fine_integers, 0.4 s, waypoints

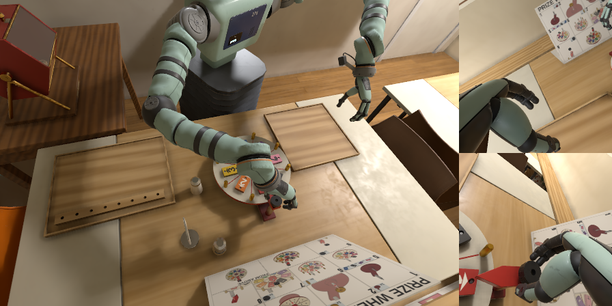R 635 -354 128, -1 -1 -100, 88 47 -1, 39, tips 12 14 104, 18 65 105, 3 66 105. L 595 42 192, -9 -28 -96, -94 33 -1, 57, tips 13 -4 104, 18 -74 105, 4 -74 105. Base. Camera 684 -635 706, -37 42 -83, 68 73 7
63523,-35357,12830,16228,26878,-220,3940,1238,1352,10437,1792,6544,10517,338,6560,10487,59550,4234,19195,16678,-23619,2617,5744,1272,-421,10425,1768,-7421,10503,372,-7430,10541,0,0,0

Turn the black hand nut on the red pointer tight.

63529,-35433,12841,6604,30707,70,3916,1239,1368,10439,1794,6522,10515,307,6598,10497,59579,4262,19176,16680,-23620,2609,5787,1283,-416,10424,1764,-7441,10502,376,-7449,10543,-14,-8,-4
